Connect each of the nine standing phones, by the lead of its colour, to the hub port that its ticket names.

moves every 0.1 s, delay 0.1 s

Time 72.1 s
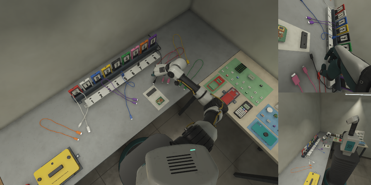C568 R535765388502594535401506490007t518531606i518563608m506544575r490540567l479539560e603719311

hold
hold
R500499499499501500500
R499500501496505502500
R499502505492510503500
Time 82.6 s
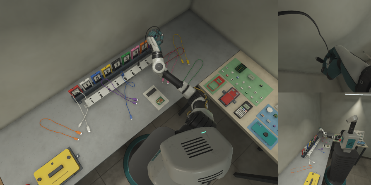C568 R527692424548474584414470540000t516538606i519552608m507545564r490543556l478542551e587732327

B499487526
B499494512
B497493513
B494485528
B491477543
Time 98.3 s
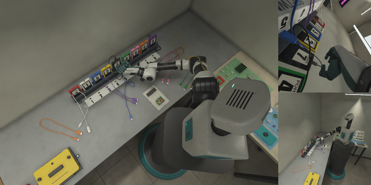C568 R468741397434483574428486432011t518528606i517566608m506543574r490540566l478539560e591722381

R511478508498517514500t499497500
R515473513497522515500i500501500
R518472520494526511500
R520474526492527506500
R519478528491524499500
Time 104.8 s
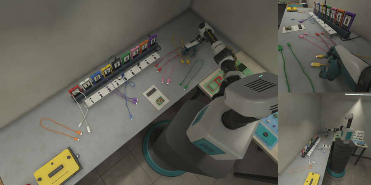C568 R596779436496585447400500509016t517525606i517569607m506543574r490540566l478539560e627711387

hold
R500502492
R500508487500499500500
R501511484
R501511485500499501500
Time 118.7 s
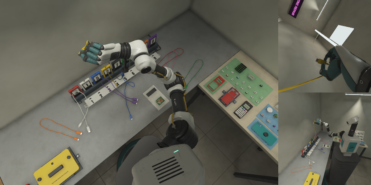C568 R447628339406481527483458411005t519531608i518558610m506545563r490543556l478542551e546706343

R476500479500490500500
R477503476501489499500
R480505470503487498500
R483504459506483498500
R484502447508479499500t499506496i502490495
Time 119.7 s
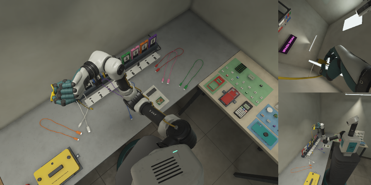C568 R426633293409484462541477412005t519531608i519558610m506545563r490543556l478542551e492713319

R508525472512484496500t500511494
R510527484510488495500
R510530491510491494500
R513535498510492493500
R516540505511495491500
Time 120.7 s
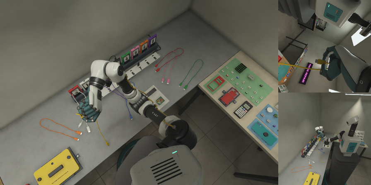C568 R442674290424528441558490419005t518531608i524557610m506545563r490543556l478542551e505723321

R516545536502519484500
R508542533501519487500
R503539531501519489500
R499537532501520491500
R497538535501521493500
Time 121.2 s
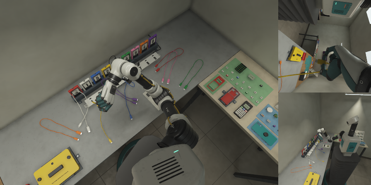C568 R449699310420551469525481405005t518531608i524557610m506545563r490543556l478542551e536726329

R494540538501523496500t501510494i497488493l500500499
R490543541502524498500t501509495
R484546545503526500500
R479548546503528503500t500510494i502486492
R477550546503528504500i503486491
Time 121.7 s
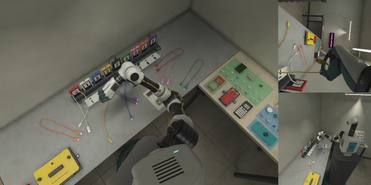C568 R445721333418557504483482403005t519531608i518558610m506545563r490543556l478542551e549731325

R478550543502527504500
R482548534502523503500
R486545523502519501500
R488541512503515500500
R489536504503513499500
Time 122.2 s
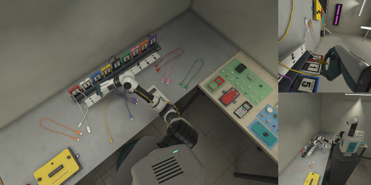C568 R436747355425552540445483418005t518531608i519558610m506545563r490543556l478542550e544743309

R489531501503511499500
R488526501503510500500t498510494
R489522502503509500500
R490518503501508499500t499509495i502486492
R493511503500505500500t499506496i501489494
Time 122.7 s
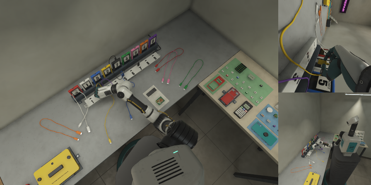C568 R430764358435550557430488430005t517532608i519558610m506545563r490543556l478542550e536748295

R495505501500503500500t500504497i501491495
Rl500500501
R499499499i502490495
Rr500500501
hold
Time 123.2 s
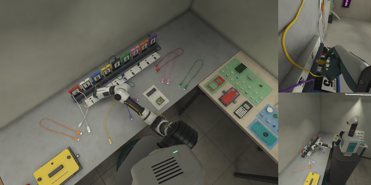C568 R428768359438551560426488434005t517531608i519558610m506545563r490543556l478542551e532749293

hold
hold
hold
R501499500
hold
hold
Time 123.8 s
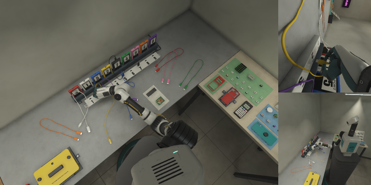C568 R428768359438551560426488434005t517531608i518558610m506545563r490543557l478542551e532749293

hold
R500503498503502502500
R499507497505503504500
R499507497504503503500
R499503498
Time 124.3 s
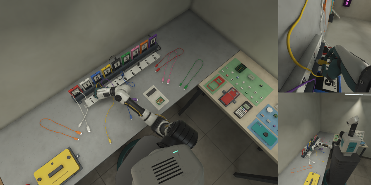C568 R428770359438547563425488435005t516531608i518558610m506545563r490543557l478542551e533750291

R500502499
R500503499
hold
Rt500505497i502489494
Rt500506496i502488493r500500499
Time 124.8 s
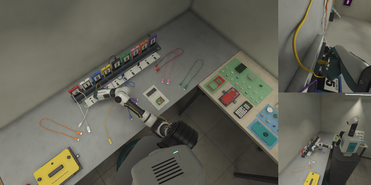C568 R428771359439545565424488436005t516531608i518558610m506545563r490543557l478542551e533750290

Rt500507496i503487492
Rt500508495i503486491
Rt501509495i503485491
Ri499487492
Rt501510495i501486492
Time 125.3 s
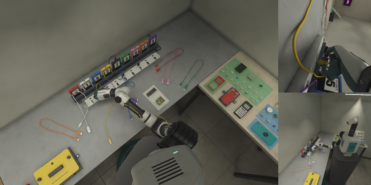C568 R428771359439545565424488436005t515532607i520558610m506545563r490543556l478542551e533750290

Rt501509495l501500499
Ri503485491
Rt501510494i503485490
hold
R500497500i502485491
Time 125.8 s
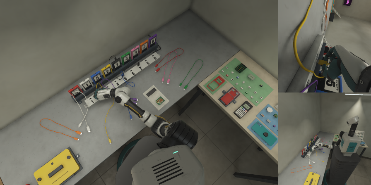C568 R428771359439545565424488436005t515532608i519558610m506545563r490543556l478542551e533750290

R500494500
R500493499t501508495i501487492
Rt502505497i502489494r499501500
R500497498t502504497i502490494
R500498498l500500501
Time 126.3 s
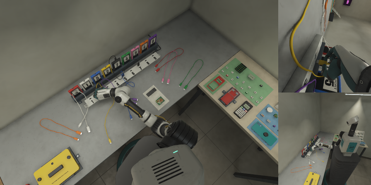C568 R428770359439546565424488436005t515531608i518558610m506545563r490543556l478542551e533750290

R500500498
R500503498
R500503499
R500502499
hold
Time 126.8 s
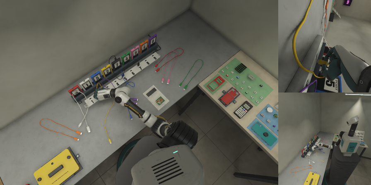C568 R428771359439545565424489436005t516531608i518558610m506545563r489543556l478542551e533750290

hold
R500500499t500506496i502489494r500499500
Rt500507496i502488493
Rt501508495i503487492
Rt501509495i503486492r500500499
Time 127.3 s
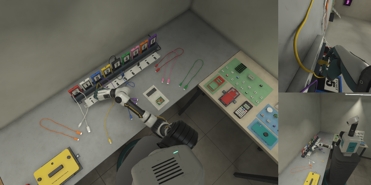C568 R429771359439545565424488436005t515531608i518558610m506545563r490543556l478542551e533750290

Ri503485491
Rt501510495i500486492
hold
Rt501509495l500500499
R500498499i503485490
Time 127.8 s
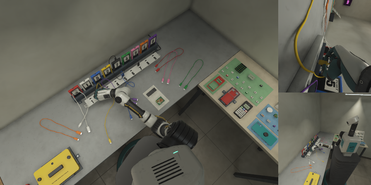C568 R429772359439546565424488436005t515532608i518558610m506545563r490543556l478542551e533750290

R500495499t501508495i502486491r500501500
R500493499t501505497i502489494
R500494499t502504497i500491495
R500496499i496493496l501500501
Ri500491495
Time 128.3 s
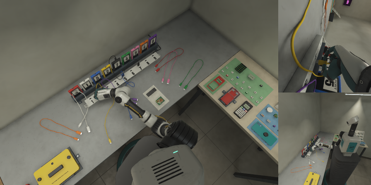C568 R429770359439546565424488436005t515531608i520558610m506545563r490543556l478542550e533750290

R501499499r500499501
R501501499
R500503499
R499503499
R499501498
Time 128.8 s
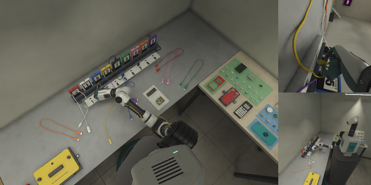C568 R429771359439546565424489436005t516531608i518558610m506545563r490543557l478541551e534750290

hold
R500500499t500506496i502489494
Ri502488493r500501499
Rt500507496i502487493
Rt501508495i503486492
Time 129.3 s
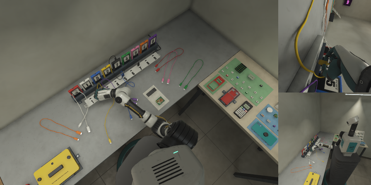C568 R429772359439545565424488436005t516531608i518558610m506545563r490543557l478541551e533750290

Ri503487492
Ri503486492
Rt501509495i503485491
Rt500509495
hold
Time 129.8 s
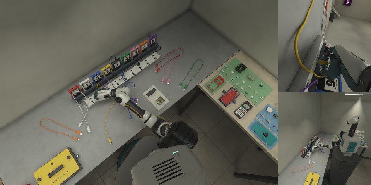C568 R429772359439545565424488436005t515532607i520558610m506545563r490543556l478541551e533750290

Rt501508496i502487492l500500499
R500499499t501507496
Rt502512493i503482488r500499500l500500501
R500501499t503520488i505476482m500499501r500499501
R500503500500500501500t504526483i506472476
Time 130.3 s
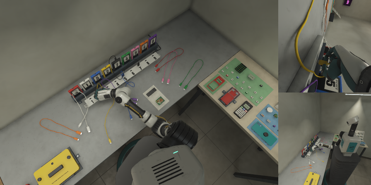C568 R429772359439545565424488436005t515532608i519558610m506545563r490543556l478541551e534750290

R500505500t504526482l501500500
R501507500i507471475m500500499r500501499
R501509501499500500500t505525483
R501510501i507470474m500501499
R500510501
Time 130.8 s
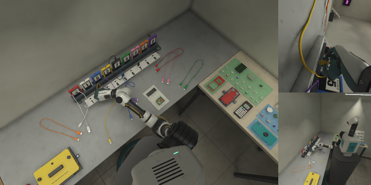C568 R429773359438545564424487436003t512534606i518560611m506545563r490543556l478541551e534750290

R500509500t508522486
R500508500
R500509500
hold
hold
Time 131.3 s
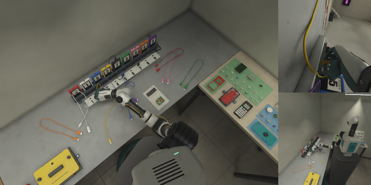C568 R429774359438544565424486436003t511534606i518560611m506545563r490543556l478541551e534750290

R500510501498499500500
R501511502497499502500
R501512502t510523484i507470476l500500499
R500513502498500500500
hold
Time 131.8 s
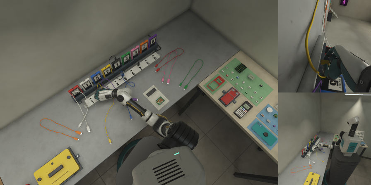C568 R429775359436544563425482436003t511535606i518561611m506545563r490543556l478541551e535750292

hold
hold
R500502499500500500500t504513493i503482490
R500499499t500499500i500499500
R500499499t499498500i499502500
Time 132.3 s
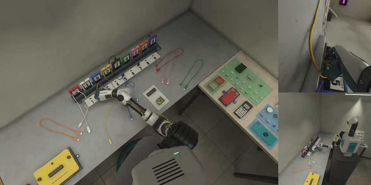C568 R429776360436544563425481436003t513535606i518561611m506545563r490543556l478541551e535749292

R500499499t499495501i498505500
R499495499502500498500t501492500i499508498m500499503r500499502l500499501
R499491499503501496500t503494501i499506497m500499506r500498505l500499503
R498488499504501495500t504498500i500502498r500499504l501498506
R498488499504501495500i500498499m500500506r500497504l500500504
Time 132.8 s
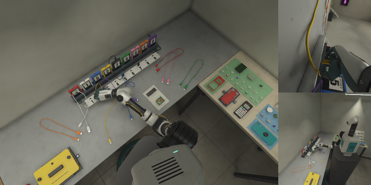C568 R429774360437545564424485436014t514527606i517568609m506544565r490542558l478541552e534750291

R498488500503501495500t502501500m500500505r500498504l500500503
R499489500503501494500m500499505l500500502
R499489500504501494500
R499489499504501495500r500500502l500500502
hold
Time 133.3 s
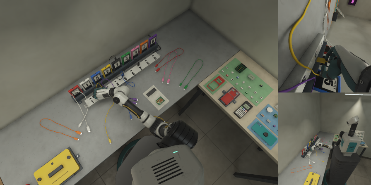C568 R428769360443547568423496437012t517528606i517566608m506543573r490540564l478540557e530750289

Rl501500502
R500498499r500501501
hold
hold
R498498498504500495500t501505500i501495500l500499500
R496498496507500491500
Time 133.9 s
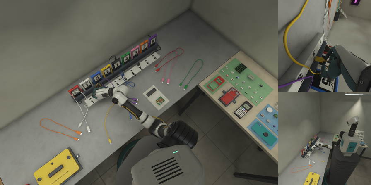C568 R429768360445547569422500437012t517528606i517566608m506543574r490540566l479540559e529750288

R496498496506500493500i501495500
R498499498502500497500t500502500i500494500
Ri500495500
Rt500497500i501494500
Rt500496500i501494500
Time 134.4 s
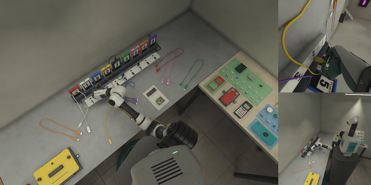C568 R427768360448547572423510437002t518533607i518558608m506543574r490540566l479539559e525750286

Ri501494500
Rt500501500i500499499
Rt500506499i500498498m500500499r500500499l500501499
Rt501508497i501496496m500500497r500500497l501500497
R500499499t501507497i501495497l501500497
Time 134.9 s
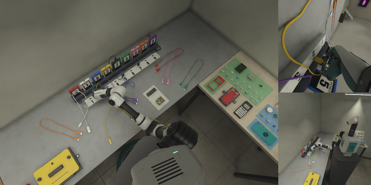C568 R427768360448547572423510438000t518533606i519553607m506543573r490540565l479539559e525750286

Rm500500497r500500497l501500497
Rt500504499m500500497r500500497l501500497
R501498499499500502500t500504499m500500497
R503498501495500506500t500505498i501495498m500500497r500500497l500500498
R504499502494500507500m500500497r500500497l500500498
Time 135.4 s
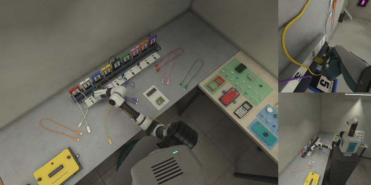C568 R428768360447547571422508437000t518536606i519552607m506543568r491540561l480539554e525750286

R502501501m500500497
R501503499t500506498i500494497m500500497r499501498l500501498
R500506498
R500508499i501494497m500501498r499501499
R500511499r500501499l500501499
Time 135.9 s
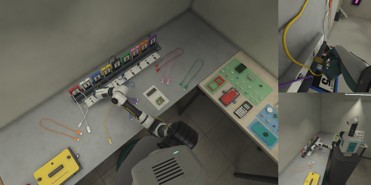C568 R428768361445547569422501437000t517536605i519552607m507543564r490541558l479540552e528750288

R501513499m500501499
R501515498
R501516498m500501499r500501499l500501500
R501515499
hold
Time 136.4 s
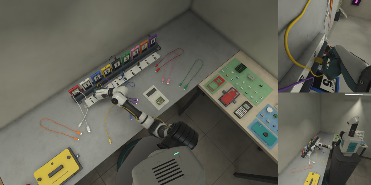C568 R428769360444546569422500437000t517537605i519552607m507545563r490542556l478541551e528750288

hold
R501506499500500499500r500501500
R500500499500500500500t501500500i500498499m500499503r500500501l500499501
R499499499t501494502i499508500m500499506r500499503l501497503
Rt500490500i498515500m500499510r500498508l501498507
Rt500489501i498516500m500499508r500499505
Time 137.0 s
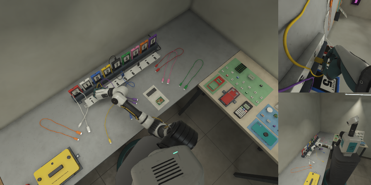C568 R428769361444546569422500438000t517536606i519554607m507544565r490542557l478541552e528750288

R500498498t500490501i499510500l500500505
R501496496t500496500i499503500m500500503r500500502l500500502
R503495494t500499500r500499503
R508492489r500500502l500500501
R512488484r500500502
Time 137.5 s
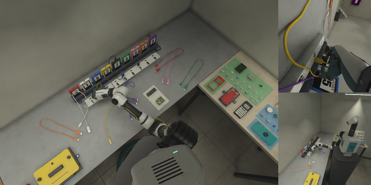C568 R428769360444546569422500438016t517525606i517569608m507544574r490540564l479539559e529750287

R515487481
R514487482
R508491488
hold
hold
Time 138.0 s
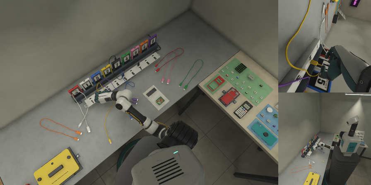C568 R435764352444546569422500438016t517525607i517569608m507544574r490540566l478539560e535752280

hold
hold
R502505491495497497500
R503512483489494494500
R503517477483492490500
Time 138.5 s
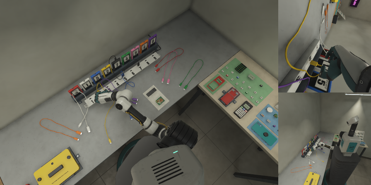C568 R435765351444548567423499436016t517525607i517569608m507544574r490540566l478539560e535752280

R503517475479492486500
R503513477477494483500
R502508483478497481500
R500501489479501480500
R500495493479505480500
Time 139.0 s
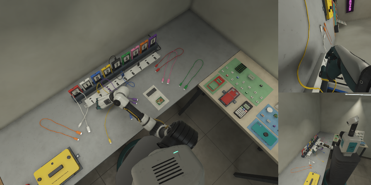C568 R437774339455581538429494430016t517525607i517569608m507544574r490540566l478539560e529750286

R502492493480507482500
R504492492481507485500
R504493493484505489500
R503494497489504492500
R502496499494502496500
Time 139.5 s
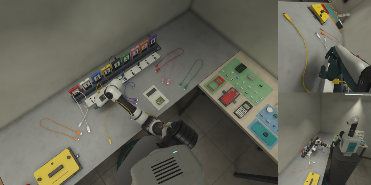C568 R439772334484598510421493440016t517525607i517569608m507544574r490540566l478539560e519746293

hold
hold
hold
B500501505
B502505518
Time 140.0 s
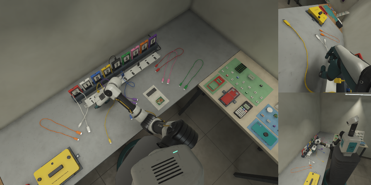C568 R440771334487599504419492441016t517525607i517569608m507544574r490540566l478539560e518745295

B503511536
B504515550
B504517558
B505517559
B504515552
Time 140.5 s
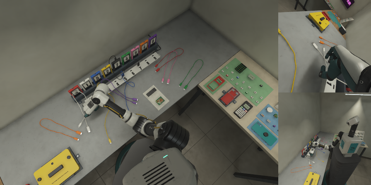C568 R421771318487599503429492430016t517525607i517569608m507544574r490540566l478539560e504745290

B503511537
B501505518
hold
hold
hold
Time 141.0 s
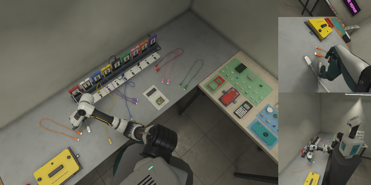C568 R407771302486599501437492422016t517525607i517569608m507544574r490540566l478539560e493745286

hold
hold
hold
hold
hold
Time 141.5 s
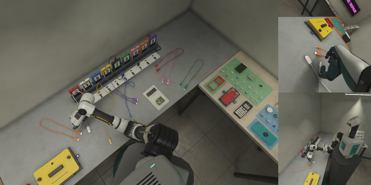C568 R408772303486599501437492423016t517525607i517569608m507544574r490540566l478539560e493745285

R500498500496503495500
R499498500492506490500
R497498501487512487500
R497499502483516485500
R500499503482518483500
